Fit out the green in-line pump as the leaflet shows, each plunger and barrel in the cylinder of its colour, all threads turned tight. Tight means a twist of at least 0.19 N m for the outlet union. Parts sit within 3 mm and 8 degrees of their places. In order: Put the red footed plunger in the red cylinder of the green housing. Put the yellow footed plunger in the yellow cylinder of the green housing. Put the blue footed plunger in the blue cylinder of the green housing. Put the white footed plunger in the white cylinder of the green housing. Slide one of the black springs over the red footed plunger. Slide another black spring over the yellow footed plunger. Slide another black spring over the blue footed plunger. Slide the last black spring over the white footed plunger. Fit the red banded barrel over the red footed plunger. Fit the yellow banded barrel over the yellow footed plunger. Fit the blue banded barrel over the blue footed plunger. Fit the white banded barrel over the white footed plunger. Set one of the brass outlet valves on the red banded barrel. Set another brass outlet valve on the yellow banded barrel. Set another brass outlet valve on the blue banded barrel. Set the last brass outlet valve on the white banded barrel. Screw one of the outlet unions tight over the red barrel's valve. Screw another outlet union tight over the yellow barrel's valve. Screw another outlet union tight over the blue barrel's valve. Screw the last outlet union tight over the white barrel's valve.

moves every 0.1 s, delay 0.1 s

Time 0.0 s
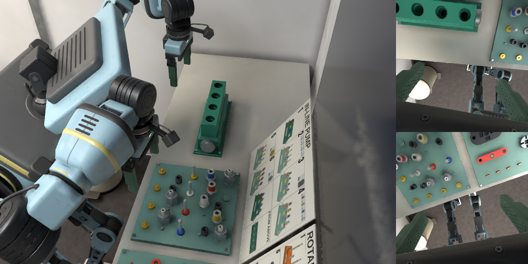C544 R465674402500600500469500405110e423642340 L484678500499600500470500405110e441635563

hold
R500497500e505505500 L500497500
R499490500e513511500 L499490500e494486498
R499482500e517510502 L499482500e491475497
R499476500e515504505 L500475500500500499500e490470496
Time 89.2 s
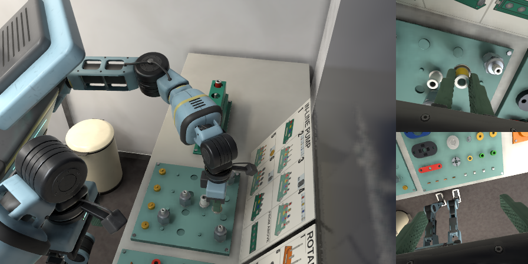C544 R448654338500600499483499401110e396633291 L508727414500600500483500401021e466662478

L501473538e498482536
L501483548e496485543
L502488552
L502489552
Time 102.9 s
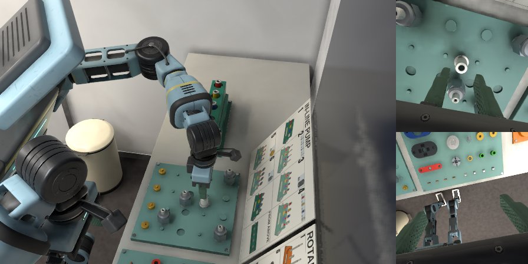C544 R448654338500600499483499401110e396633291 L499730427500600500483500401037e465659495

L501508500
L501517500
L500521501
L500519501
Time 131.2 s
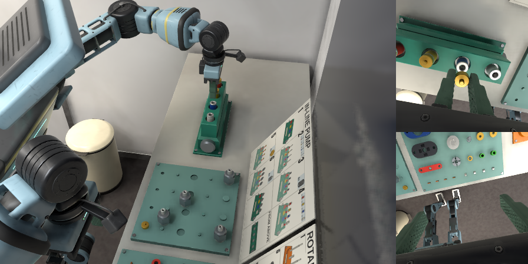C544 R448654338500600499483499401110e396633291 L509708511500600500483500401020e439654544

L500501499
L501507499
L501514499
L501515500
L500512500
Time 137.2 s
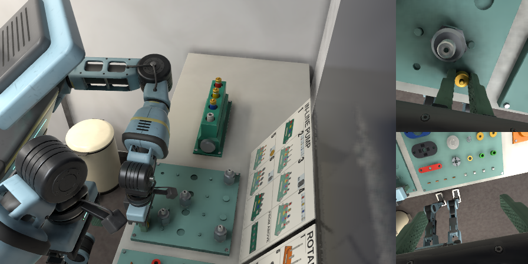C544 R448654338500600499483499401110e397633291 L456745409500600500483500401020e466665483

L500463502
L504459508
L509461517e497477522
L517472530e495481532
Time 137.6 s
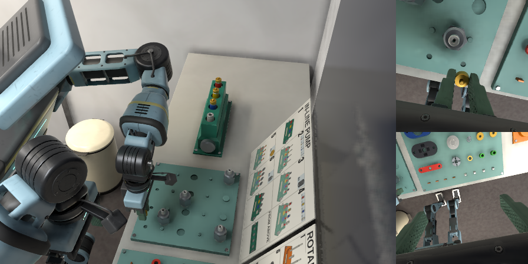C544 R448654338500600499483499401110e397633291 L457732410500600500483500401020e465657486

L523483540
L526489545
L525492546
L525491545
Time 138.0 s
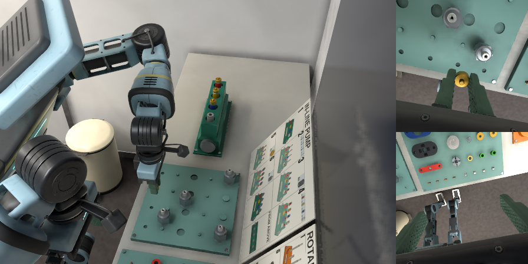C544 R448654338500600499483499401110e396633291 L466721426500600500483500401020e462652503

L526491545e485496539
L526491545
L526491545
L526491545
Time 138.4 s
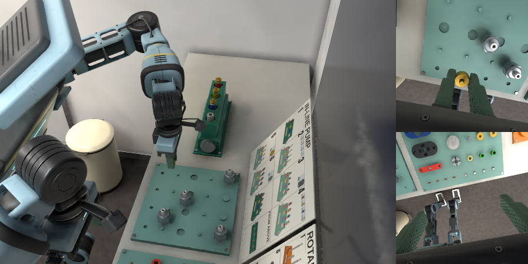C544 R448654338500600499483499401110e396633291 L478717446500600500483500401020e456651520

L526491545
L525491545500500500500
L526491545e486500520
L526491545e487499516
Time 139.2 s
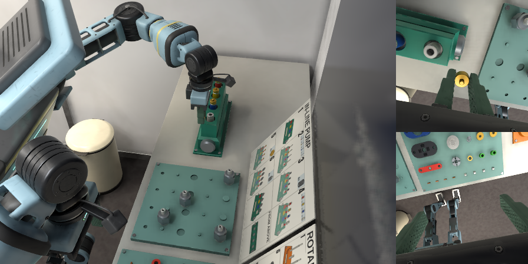C544 R448654338500600499483499401110e397633291 L500710485500600500483500401020e444653539

L512495523e497500503
L507497512
hold
hold
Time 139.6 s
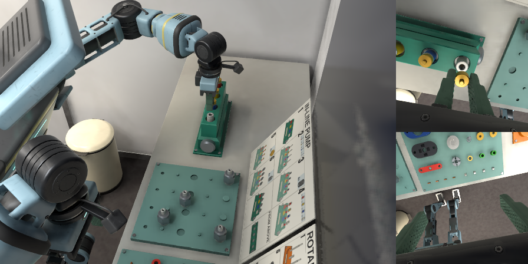C544 R448654338500600499483499401110e397633291 L506708496500600500483500401020e442653540

hold
hold
hold
L501508500
L501515499
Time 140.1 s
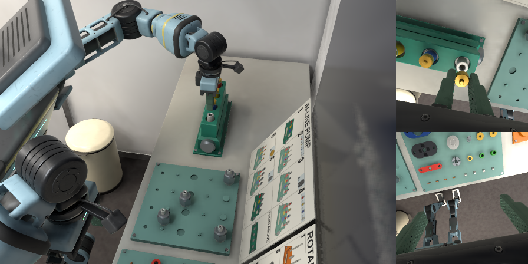C544 R448654338500600499483499401110e397633291 L506708495500600500483500401020e442653540

L501516500
L501512500
L500510500
L500507500
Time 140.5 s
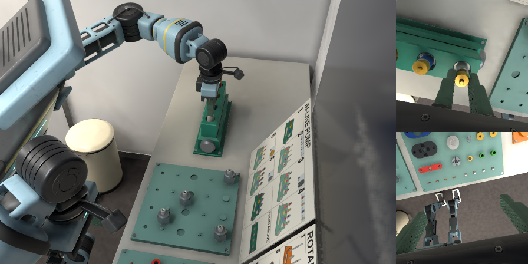C544 R448654338500600499483499401110e397633291 L506714495500600500483500401020e443655540

L500505500
L500502500500500500514
hold
hold
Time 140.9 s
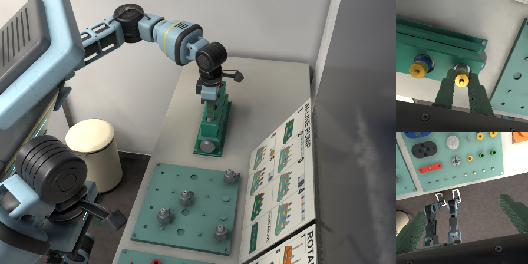C544 R448654338500600499483499401110e397633291 L506716495500600500483500401021e443656540

hold
hold
hold
L500489500
L500480498500499500513
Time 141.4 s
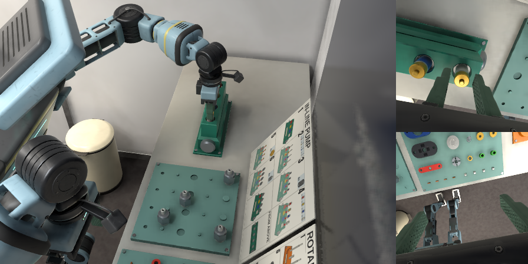C544 R448654338500600499483499401110e397633291 L506716495500600500483500401034e443656540

L504479485500496500500
L508486471500492500500
L511499462500489500500e521495474
L512513458500487500500e521497471
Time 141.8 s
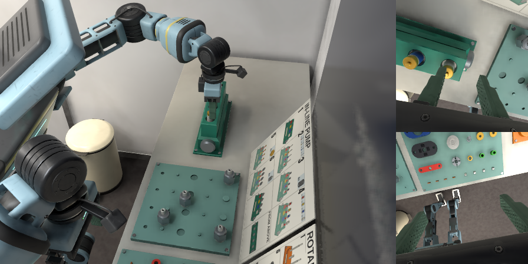C544 R448654338500600499483499401110e397633291 L509708487500600500491500400047e446653536

L512521458500487500500
L512523459500487500500
L512523459499486500500
L512523459499486500500
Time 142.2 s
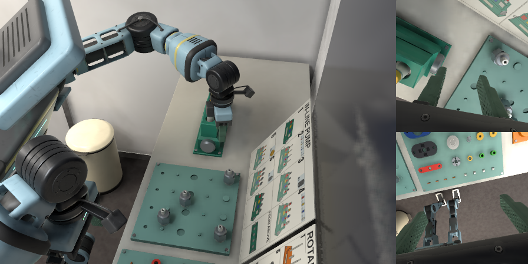C544 R448654338500600499483499401110e397633291 L514717469500600500511500401047e455654523

L511522462500487499500
L510520465500489499500
L508516473500491500500e509507472
L506511481500494500500e506502478
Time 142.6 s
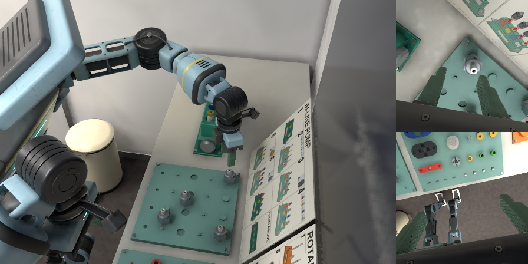C544 R448654338500600499483499401110e397633291 L518726453500600500529500404047e462659508

L504506490500497499500e502501490
L501502497
hold
hold
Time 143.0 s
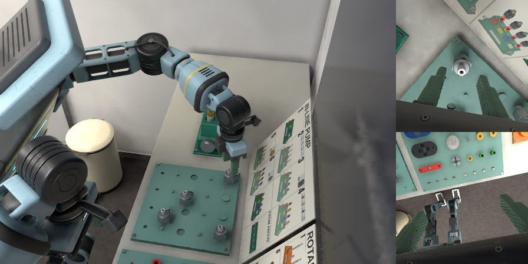C544 R448654338500600499483499401110e397633291 L519729449500600500533500406047e464660502

L500510500
L500521500
L500527500
L500526500500499500500
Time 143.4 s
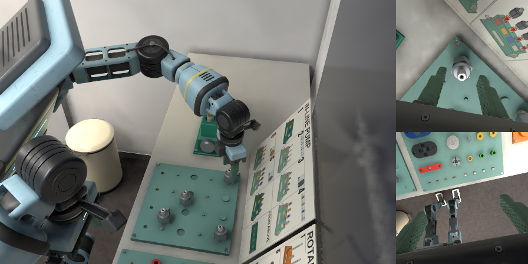C544 R448654338500600499483499401110e397633291 L519734449500600500533500406047e464662502

L500521500
L500515500
L501507500
hold
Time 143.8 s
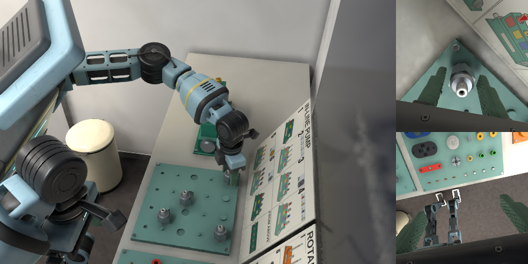C544 R448654338500600499483499401110e397633291 L519743449500600500534500406047e464667501

hold
L500500500500500500460
L500500500500500500460
L500500500500500500460
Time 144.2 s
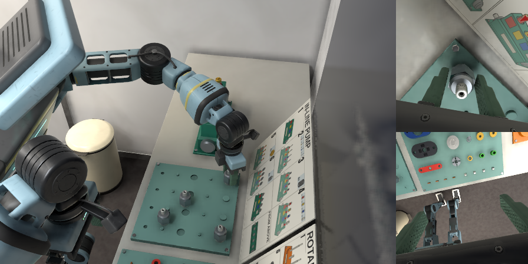C544 R448654338500600499483499401110e397633291 L519743449500600500534500406034e464668500

hold
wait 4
L500492500
L499484502500499500500
L499474510499492500500e498482511
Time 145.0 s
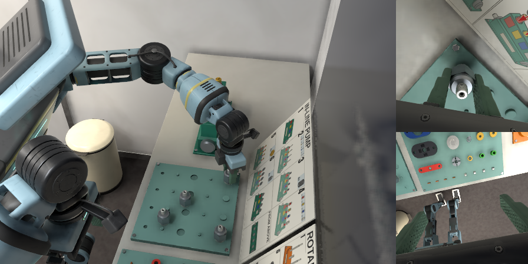C544 R448654338500600499483499401110e397633291 L519741449500600500534500406033e464667501

L498468519500484500500e496480517
L498463529500477500500e492481526
L497464537499472501500e490483530
L498464540499469501500e487480530
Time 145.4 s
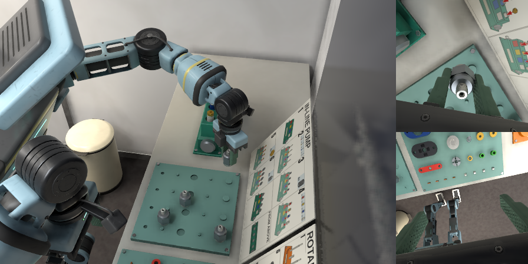C544 R448654338500600499483499401110e397633291 L519727459500600500558500418033e462660508

L497465540500469500500
L497466541500469500500
L497468542500469501500
L498470544499469501500
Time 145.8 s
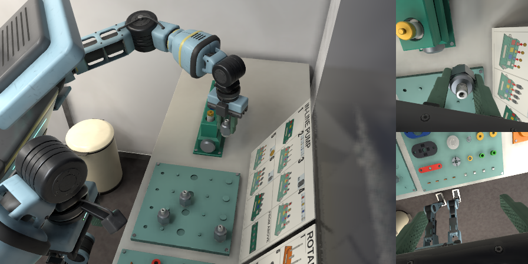C544 R448654338500600499483499401110e396633291 L518712477500600500588500453033e456652521

L497475546500469500500
L497484549500469500500e482493524
L497493552500469500500
L498498553500469500500
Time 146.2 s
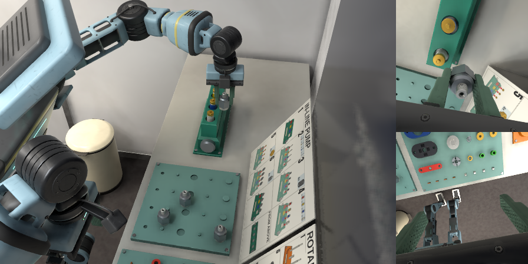C544 R448654338500600499483499401110e396633291 L517703497500600500600500498033e448649532

L497501553500470500500
L497501553500470500500
L497501553500469501500e486502514
L498501551500470501500e490501510
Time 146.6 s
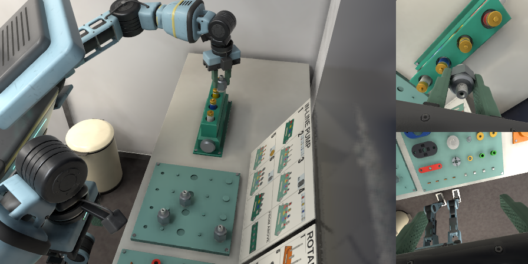C544 R448654338500600499483499401110e396633291 L516703518500600500593500538033e441651541

L498500547500473500500e491502509
L498500537500479500500e492503507
L498500527500484500500e495500504
L500500514e499500501
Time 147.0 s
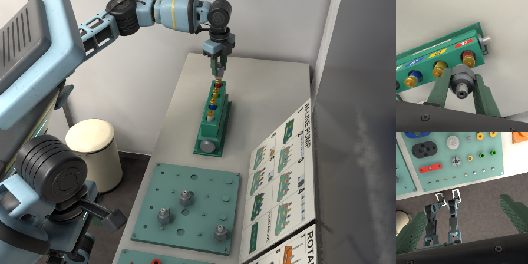C544 R448654338500600499483499401110e397633291 L514704539500600500568501573033e437652545

L500500504500497500500
hold
L500499500
hold
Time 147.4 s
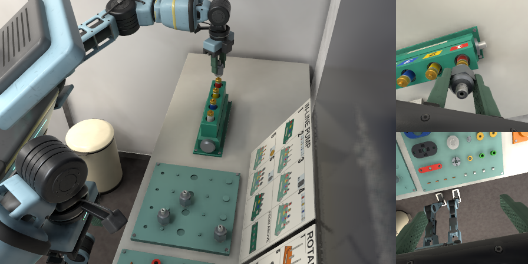C544 R448654338500600499483499401110e397633291 L514704541500600500564501577033e437652545

L500500500
L500507500501501500500
L500514500502501500500
L500514500
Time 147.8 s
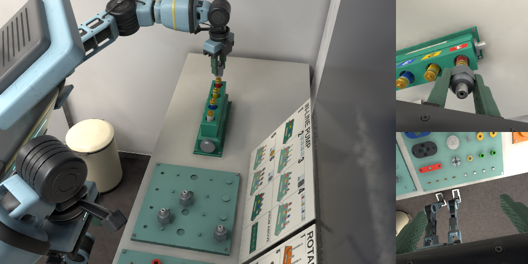C544 R448654338500600499483499401110e397633291 L514706541500600501565500576033e437652545

L500511500501500501500
L500513500
L500516500
L500515500
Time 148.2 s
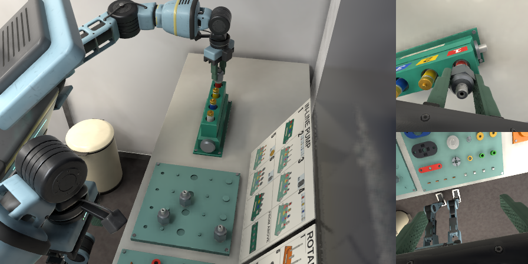C544 R448654338500600499483499401110e397633291 L514712541499600502565499576033e438654545

L500512500
L499507500
L500502501
hold
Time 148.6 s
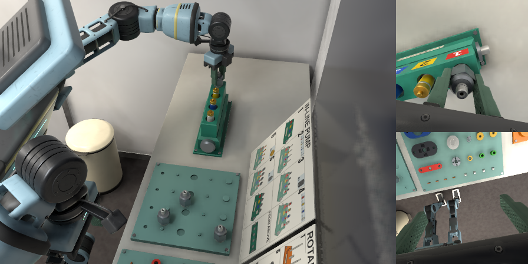C544 R448654338500600499483499401110e397633291 L514716541498600502565500576033e438656545

hold
L500501501501511500500
L500501501501524500500
L500501501500538500500e499498501
L500501501500549500500
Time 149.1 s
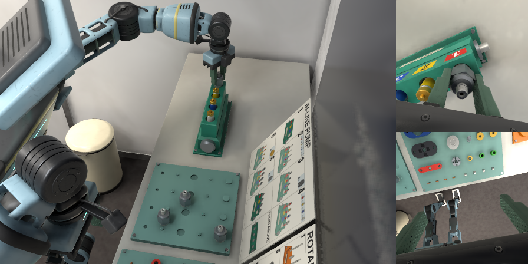C544 R448654338500600499483499401110e397633291 L514716541499600502577500564033e438657546

L500501500501555500500
L499501500501556501500
L499501500501556501500e501499500
L499501500501555501500
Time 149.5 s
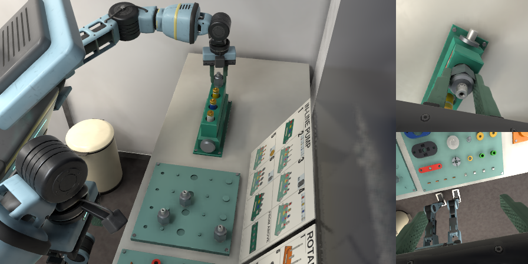C544 R448654338500600499483499401110e397633291 L515716541499600502600501492033e438657546

L499501500501556501500
L498501501501556501500
L498501501501556502500e502499499
L498501501501555502500
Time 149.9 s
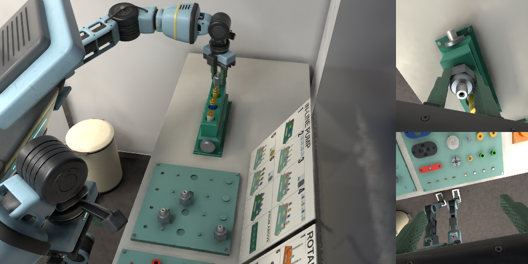C544 R448654338500600499483499401110e396633291 L515716541500600501561501421033e437658546

L498501501501555502500
L498501501502556502500
L497501502502556501500e500500501
L497500502502555501500
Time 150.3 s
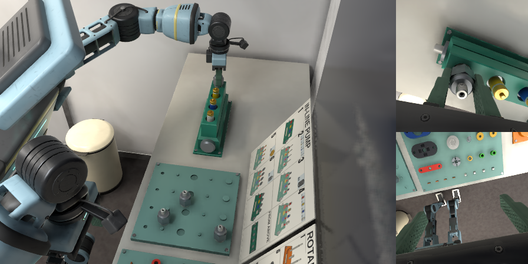C544 R448654338500600499483499401110e397633291 L515716541500600501494501400033e437658546

L498500502502555501500
L498500502502556501500e502497499
L498500503502556501500
L498500503502555501500
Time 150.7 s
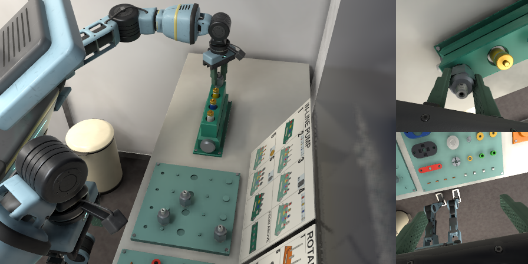C544 R448654338500600499483499401110e397633291 L515716541499600500416500445033e438658546

L498500503502555501500
L499500503502555500500
L499500503502555500500e501497500
L499500503502556500500
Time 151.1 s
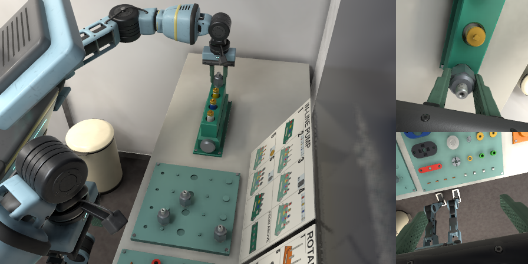C544 R448654338500600499483499401110e397633291 L514717541499600500403499524033e438659546

L499500503502556500500
L500500503502553500500
L500500503502544500500
L500500503502532500500
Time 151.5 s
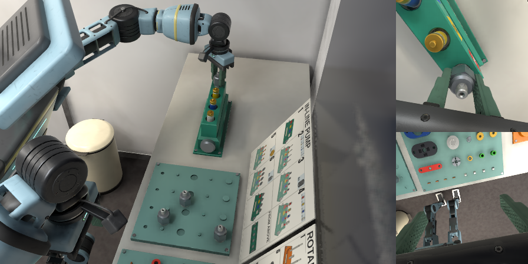C544 R448654338500600499483499401110e396633291 L514717541499600501443499582033e438659546

L500500502502517500500
hold
hold
L500500502502500500513
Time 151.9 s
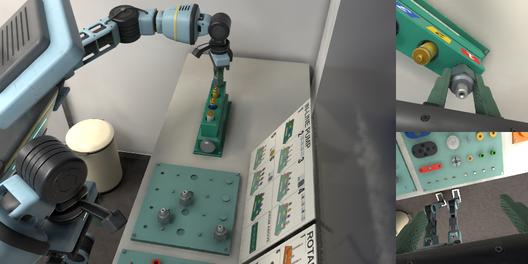C544 R448654338500600499483499401110e396633291 L514717541499600501479499598033e438659546

hold
hold
hold
L500500500500497500500e499495500
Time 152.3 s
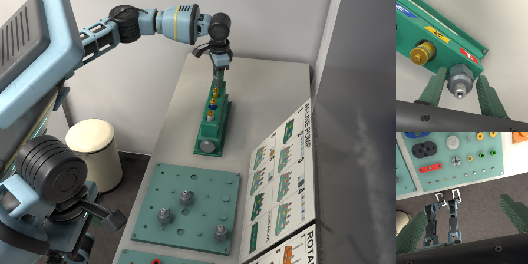C544 R448654338500600499483499401110e396633291 L514717541498600502480498598046e438659546

L500500500500482499500
L500499500500465499500
L500499499500453499500
L500500499500447500500
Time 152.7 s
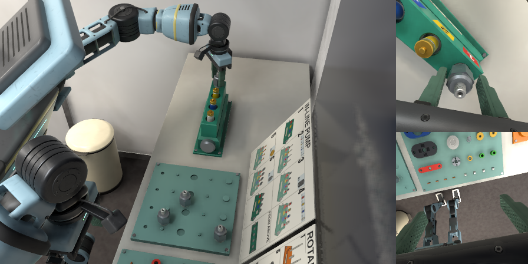C544 R448654338500600499483499401110e397633291 L514717541499600502455498589046e437658546

L500501500500444500500e501498499
L500500500500444499500
L500499500500444499500
L500499500500444499500
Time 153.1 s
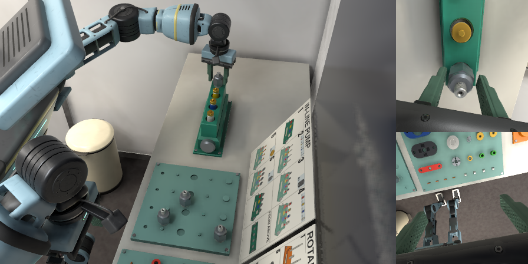C544 R448654338500600499483499401110e397633291 L514717541499600502404498529046e437658546

L500500499500444499500e501497500
L500500499500444500500
L500500500500444500500
L500501500500444500500
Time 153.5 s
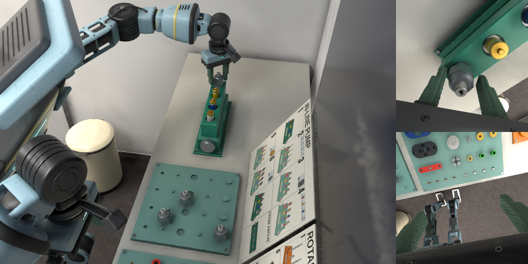C544 R448654338500600499483499401110e397633291 L514716541499600502414500448046e437658546

L500500500500444499500e498497501
L500500500500444499500
L500499500500444499500
L500500500500444500500
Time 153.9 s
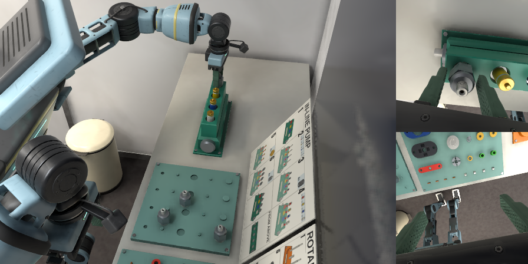C544 R448654338500600499483499401110e397633291 L514716541499600502481502402046e437657546

L500500500500444500500e501497499
L500500500500444499500
L500500500500444499500
L499501500500444499500
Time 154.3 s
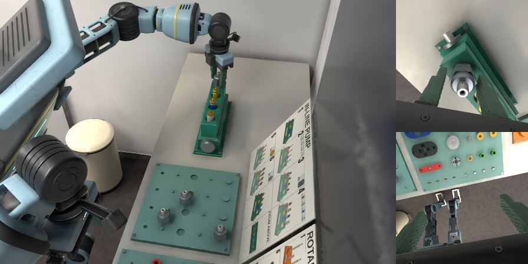C544 R448654338500600499483499401110e397633291 L514716541499600502560502420046e437657546

Re500500500 L500500500500444499500e500497500
L500500500500444500500
L500499500500444499500
L500500500500445499500
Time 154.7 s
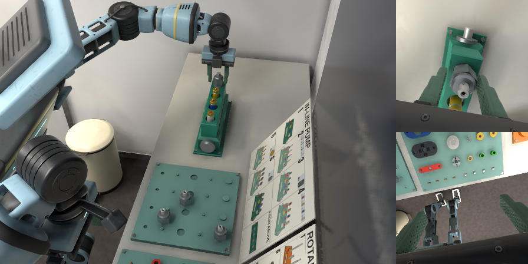C544 R448654338500600499483499401110e397633291 L514716541499600502600501491046e437657546

L500500500500450499500e501497500
L500500500500457500500
L500500500500474500500
L500501500
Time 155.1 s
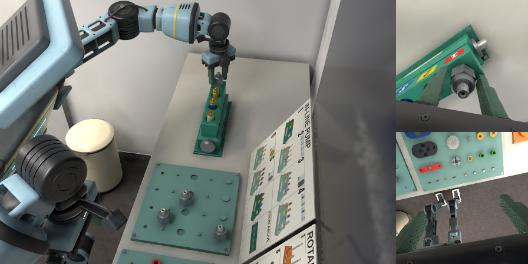C544 R448654338500600499483499401110e396633291 L514716541499600502580500560046e437656546

hold
hold
L500500500500500500460
L500500500500500500460
L500500500500500500460
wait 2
